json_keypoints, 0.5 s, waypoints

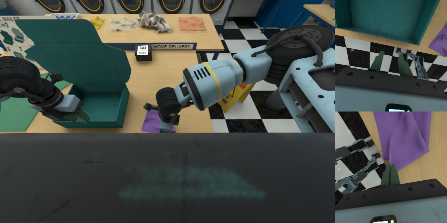R 328 -1 65, -1 1 -100, 99 -16 -1, 2. L 325 341 170, 0 1 -100, -2 -100 -1, 41. Base. Head 0 60. Camera 131 0 561, 50 0 -87, 0 -100 0
{"right": {"points": [328.5, -1.6, 185.2, 317.0, 0.9, 65.3, 338.4, -2.5, 65.1]}, "left": {"points": [325.2, 340.1, 290.2, 324.3, 310.7, 170.0, 325.5, 371.2, 170.5]}, "base": [0.0, 0.0, 0.000], "head": [-0.001, 1.049]}

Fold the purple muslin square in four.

{"right": {"points": [337.6, 3.4, 218.6, 327.2, 6.0, 98.7, 346.6, 1.0, 98.6]}, "left": {"points": [325.3, 340.1, 290.1, 324.3, 310.8, 169.9, 325.5, 371.3, 170.4]}, "base": [0.0, 0.1, 0.000]}
